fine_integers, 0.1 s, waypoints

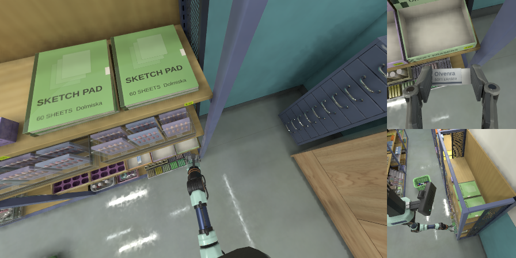R 381 -54 518, 67 -14 -72, -21 -98 0, 54. Base. Camera 253 -18 1355, 34 -12 -93, -32 -95 0
38142,-5443,51824,28299,-2991,11324,5395,0,0,0

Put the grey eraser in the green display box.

43965,-5426,49567,28271,-2954,11410,4455,-1,-37,0
